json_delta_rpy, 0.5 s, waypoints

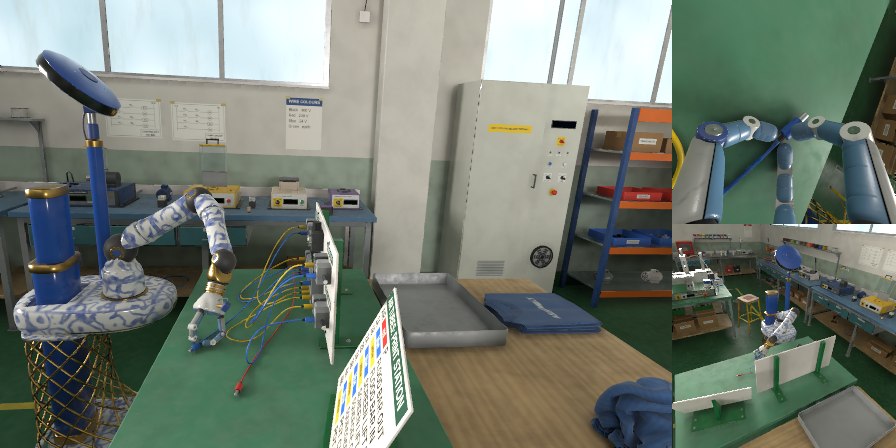R 404 -406 7, -23 -52 -82, -96 -1 28, 18, tips 0 -17 132, 15 9 133, -14 9 133. Base. Camera 640 -1497 647, 13 96 -24, 99 -12 4

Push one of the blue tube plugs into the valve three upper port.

{"arm": {"position": {"x": -1.5, "y": -0.8, "z": -4.2}, "rotation": {"roll": -0.2, "pitch": 0.7, "yaw": 0.0}, "grip": 0.05, "thumb": {"thumb_x": 0.0, "thumb_y": 8.0, "thumb_z": -0.1}, "index": {"index_x": -0.6, "index_y": -1.2, "index_z": 0.0}, "middle": {"middle_x": 7.4, "middle_y": -5.2, "middle_z": 0.0}}, "base": {"forward": 0.1, "left": 0.0, "turn_left": 0.0}}
